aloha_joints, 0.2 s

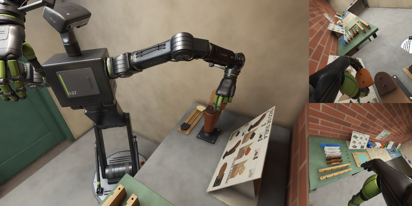R joints 134 9 -81 79 -85 101 -109, 426 35 607, 0 0 -100, 100 0 0, 96, tips 15 -12 123, 21 106 124, 4 106 125, -13 107 122, -28 104 102. L joints 128 52 102 65 69 97 31, 200 671 268, 1 -1 -100, -77 64 -1, 56, tips 15 -11 124, 24 -82 125, 6 -82 125, -10 -43 56, -22 -42 51. Torso joints 470. Base. Camera 831 333 781, -82 2 -58, 9 99 -10
[2.232, 0.910, 1.772, 1.142, 1.200, 1.695, 0.544, 0.58, 0.015, -0.011, 0.124, 0.024, -0.082, 0.125, 0.006, -0.082, 0.125, -0.010, -0.043, 0.056, -0.022, -0.042, 0.051, 2.341, 0.158, -1.418, 1.384, -1.480, 1.762, -1.897, 1.00, 0.015, -0.012, 0.123, 0.021, 0.106, 0.124, 0.004, 0.106, 0.125, -0.013, 0.107, 0.122, -0.028, 0.104, 0.102, 0.470, 0.000, 0.000, 0.000]

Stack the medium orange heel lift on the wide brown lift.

[2.245, 0.913, 1.742, 1.198, 1.193, 1.694, 0.483, 0.43, 0.016, -0.028, 0.122, 0.023, -0.072, 0.125, 0.006, -0.071, 0.123, -0.010, -0.043, 0.056, -0.021, -0.042, 0.051, 2.341, 0.158, -1.417, 1.385, -1.479, 1.762, -1.897, 1.00, 0.015, -0.012, 0.123, 0.021, 0.106, 0.124, 0.004, 0.106, 0.125, -0.013, 0.107, 0.122, -0.028, 0.104, 0.102, 0.470, 0.000, 0.000, 0.000]
